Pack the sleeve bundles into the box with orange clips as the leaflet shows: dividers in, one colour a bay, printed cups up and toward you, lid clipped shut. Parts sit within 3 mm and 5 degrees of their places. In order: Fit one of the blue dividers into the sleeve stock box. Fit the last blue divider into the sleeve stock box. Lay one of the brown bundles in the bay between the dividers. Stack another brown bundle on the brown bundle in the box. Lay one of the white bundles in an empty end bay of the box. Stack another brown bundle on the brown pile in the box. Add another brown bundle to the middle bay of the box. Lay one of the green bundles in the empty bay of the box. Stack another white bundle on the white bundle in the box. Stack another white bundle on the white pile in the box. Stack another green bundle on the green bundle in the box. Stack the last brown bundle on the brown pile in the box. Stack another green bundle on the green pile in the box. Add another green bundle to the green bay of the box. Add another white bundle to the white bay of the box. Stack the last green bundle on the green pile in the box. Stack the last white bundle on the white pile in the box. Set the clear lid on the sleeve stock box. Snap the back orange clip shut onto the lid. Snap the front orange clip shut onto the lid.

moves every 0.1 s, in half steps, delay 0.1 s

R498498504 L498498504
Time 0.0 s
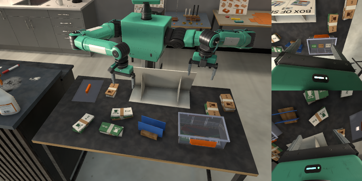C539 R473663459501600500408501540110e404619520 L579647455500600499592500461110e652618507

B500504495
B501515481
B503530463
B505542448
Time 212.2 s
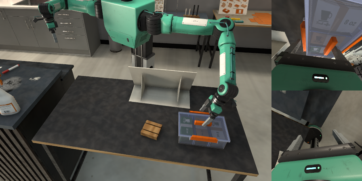C539 R339645584500600500456500590110e342603675 L585698426462593500483493402110e617602507

hold
L499498502
hold
hold
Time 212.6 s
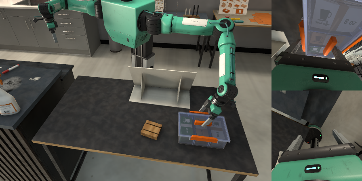C539 R339645584500600500456500590110e342603675 L584698425462593500483493402110e616602506

L501500503500500500478
hold
hold
hold
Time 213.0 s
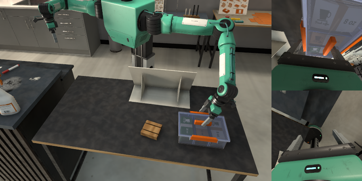C539 R339645584500600500456500590110e342603675 L584698425462593500483493402100e616602506

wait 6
L499500502500500500510
hold
hold
L501498503
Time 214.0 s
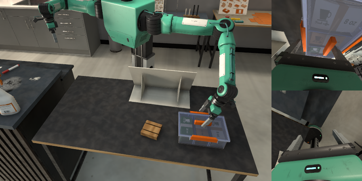C539 R339645584500600500456500590110e342603675 L584699425462593501483494402110e616602506

L501490503
L501472503
L498450510
L488426525498502499500
L478412543500502496500
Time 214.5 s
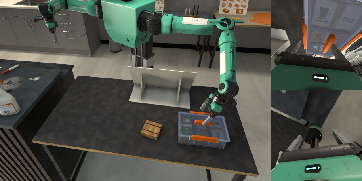C539 R339645584500600500456500590110e342603675 L584693426462593500483493402110e617601508

L468410562500500491500
L464416572500500487500
L467422571500502482500
L472434560500502480500
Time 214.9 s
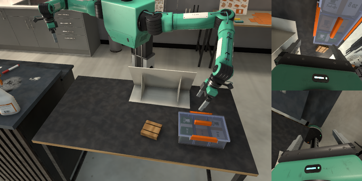C539 R339645584500600500456500590110e342603675 L578675437469595500482494402110e620593522

L480454542501502485500
L488472525500500491500
L496488514500500496500
hold
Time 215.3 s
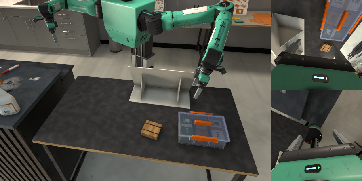C539 R338645584500600500456500590110e342603675 L573664447480598500481496402110e621586529

hold
hold
hold
hold
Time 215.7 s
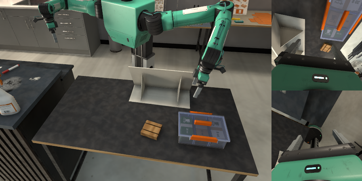C539 R339645584500600500456500590110e342603675 L573664447481598500480496402110e621585529

hold
hold
hold
hold
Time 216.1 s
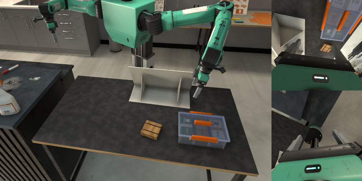C539 R339645584500600500456500590110e342603675 L573664447481598500480496402110e621585529

hold
hold
hold
hold
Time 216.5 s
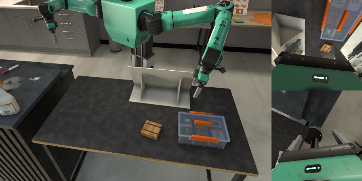C539 R339645584500600500456500590110e342603675 L573664447481598500480496402110e621585529

done
